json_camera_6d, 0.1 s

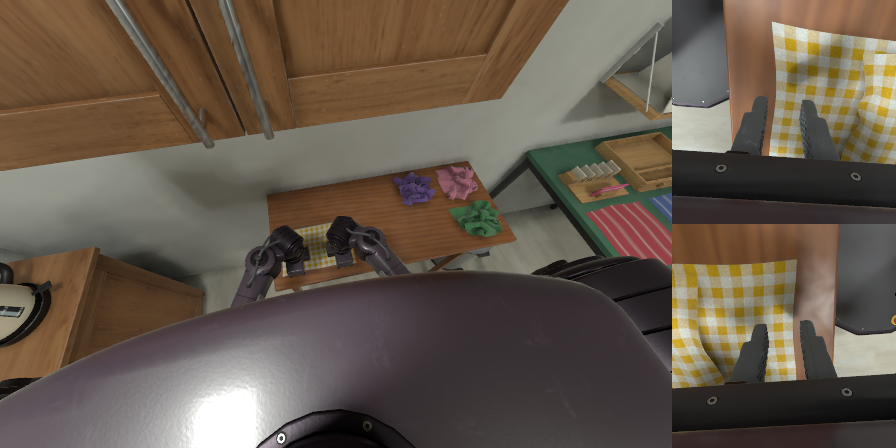R 16 115 756, 0 45 89, 20 87 -44, 27. L -123 139 746, 0 45 89, -20 -87 44, 28. Base. Head -12 63. Camera 1529, 0 -45 -89
{"right": {"position": [0.016, 0.115, 0.756], "rotation": [0.979, -0.181, 0.092, 0.203, 0.873, -0.443], "gripper": 0.027}, "left": {"position": [-0.123, 0.139, 0.746], "rotation": [-0.979, 0.181, -0.089, -0.202, -0.875, 0.441], "gripper": 0.028}, "base": [0.000, 0.000, 0.000], "head": [-0.201, 1.099]}

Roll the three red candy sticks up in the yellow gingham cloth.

{"right": {"position": [0.016, 0.118, 0.759], "rotation": [0.979, -0.181, 0.092, 0.203, 0.874, -0.442], "gripper": 0.027}, "left": {"position": [-0.123, 0.142, 0.748], "rotation": [-0.980, 0.181, -0.088, -0.201, -0.875, 0.440], "gripper": 0.028}, "base": [0.000, 0.000, 0.000], "head": [-0.203, 1.099]}
